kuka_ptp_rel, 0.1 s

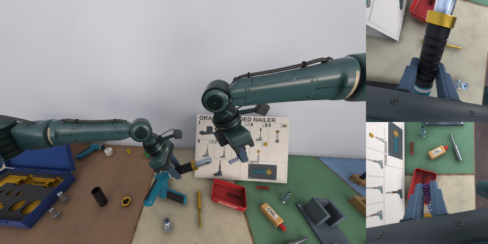R joints 123 21 -112 104 110 -102 -30, 404 -145 252, 0 -48 -88, -97 -20 11, 12. L joints 95 44 -101 113 105 -53 -28, 414 53 144, -1 -52 -85, -100 1 0, 29. Torso joints 333. Base. Camera 120 8 526, 86 8 -50, 9 -100 0

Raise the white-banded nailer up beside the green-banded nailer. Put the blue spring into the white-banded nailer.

R: PTP_REL {A1 0.29, A2 -3.15, A3 -0.87, A4 -2.37, A5 0.97, A6 -0.12, A7 3.63}
R: GRIP(0.2)
L: PTP_REL {A1 -0.07, A2 -0.06, A3 -0.04, A4 -0.09, A5 -0.04, A6 0.04, A7 -0.03}
L: GRIP(0.4)
